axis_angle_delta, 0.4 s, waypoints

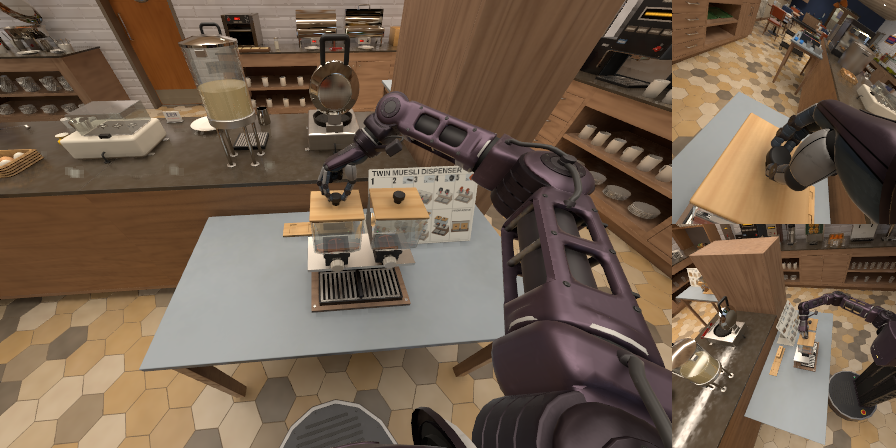R 519 -122 390, -21 16 -96, 27 96 10, 18, tips 12 23 104, 21 51 105, 4 55 105, -8 36 47, -18 35 43. Base. Head -14 46. Camera 130 -23 711, 68 -17 -72, -25 -97 0

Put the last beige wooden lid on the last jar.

position: 0.0 0.0 -0.4; gripper: 0.5; thumb: 0.0 -0.1 0.0; index: 0.0 0.1 0.0; middle: 0.0 0.1 0.0; ring: 0.0 -0.1 0.0; little: 0.0 0.0 0.0
base: 0.0 0.0 0.0
head: 0.1 0.0
